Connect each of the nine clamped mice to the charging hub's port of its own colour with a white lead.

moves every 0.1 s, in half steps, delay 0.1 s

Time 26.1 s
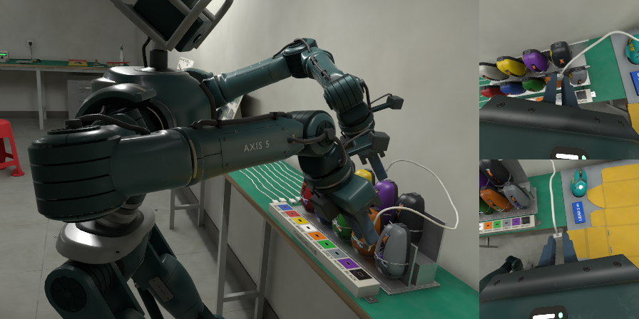C517 R560576403558578523542495409015e466538349 L584572469555580525503528404011e542515529

R526520476505504494500 L524520468481476479500e497512463
R526520476505504496500 L526524474482476480500
R524520476505504496500 L528530481482478480500
R525520478505504494500 L526538490483482484500
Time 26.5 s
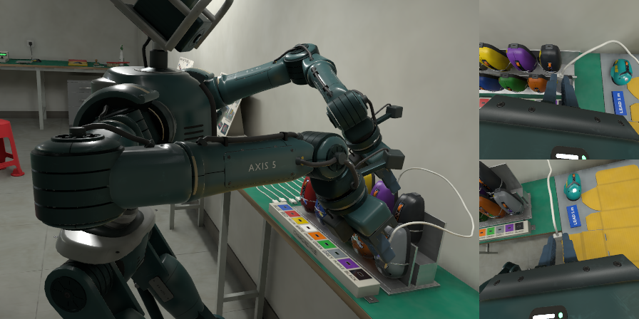C517 R565580398562575524539497408015e466540349 L589576463562574525524513404011e542518521

R527520477505502494500 L526542496486486488500
R525518478505502494500 L519538501491490492500
R520514482 L513532502496494495500
R513510488503502497500 L507524502
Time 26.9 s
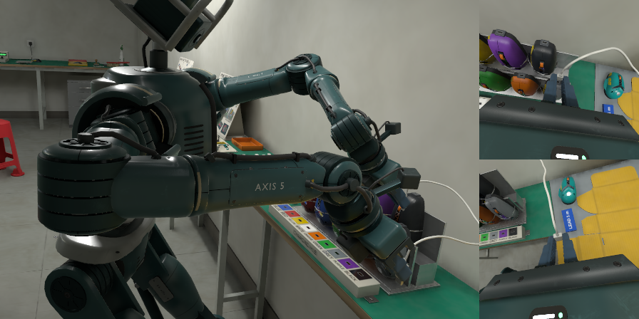C517 R571584394565572525538499407015e467541349 L594584462566571525535501406011e544524519

R508506491 L502514501
hold
R501500498500502500500
hold
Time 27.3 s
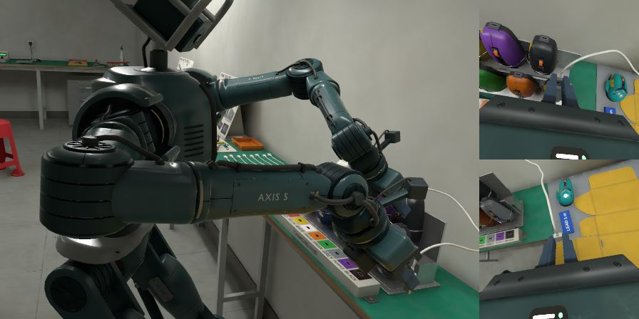C517 R573586392566571526537500407015e467542349 L595588462566570525536500407011e544526518

hold
hold
L500502500
L499506498
L499512496
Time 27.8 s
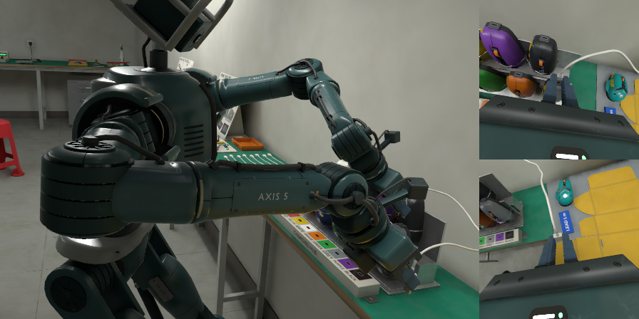C517 R573586392566571525536500407015e468542349 L595588462566570526536500407011e544526518

L499514496
L499516498
L500516500500498500500
L500518500e500506492
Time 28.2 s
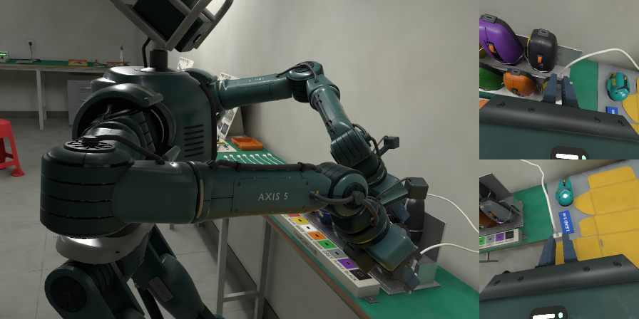C517 R573586392566571525536500407015e468542349 L594591461566570526536500407011e544528518

L500518500e498502494
L500520500
L500526500
L500526500
